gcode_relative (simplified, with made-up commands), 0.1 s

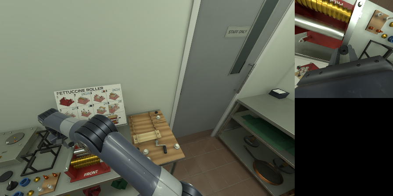R 473 483 157, 0 0 -100, -59 81 0, 28. Base. Camera 26 134 748, 78 -20 -59, -25 -97 0

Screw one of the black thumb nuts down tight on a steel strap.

G91 G1 X0.1 Y-0.5 Z-2.5 A0.0 B0.0 C0.0 S19.4
